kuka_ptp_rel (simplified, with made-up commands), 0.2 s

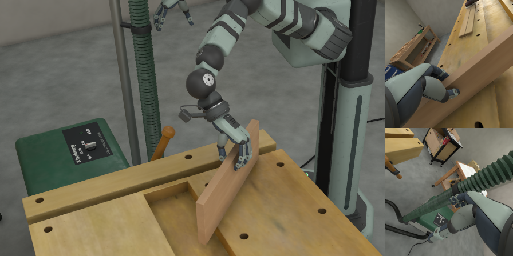R joints 149 7 70 98 70 -19 0, 469 1 223, 0 0 -100, 100 0 0, 81, tips 13 -10 103, 18 89 104, 3 90 105, -11 90 102. L joints 126 -3 -50 82 0 -57 113, 461 542 96, 16 20 -97, 77 -64 -1, 14, tips 13 -25 104, 17 -52 105, 3 -52 105, -11 -52 103. Torso joints 657. Camera 762 1574 937, -17 -81 -56, -97 24 -6

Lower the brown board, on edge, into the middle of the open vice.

R: PTP_REL {A1 0.06, A2 0.11, A3 0.05, A4 0.17, A5 0.02, A6 0.02, A7 0.08}
L: PTP_REL {A1 0.61, A2 -0.25, A3 -0.32, A4 0.09, A5 -0.02, A6 -0.47, A7 -0.43}
L: GRIP(0.3)
L: SET_thumb({thumb_x 0.1, thumb_y -1.9, thumb_z -1.3})
L: SET_index({index_x 0.0, index_y 1.6, index_z -0.7})
L: SET_middle({middle_x 0.0, middle_y 1.0, middle_z -0.1})
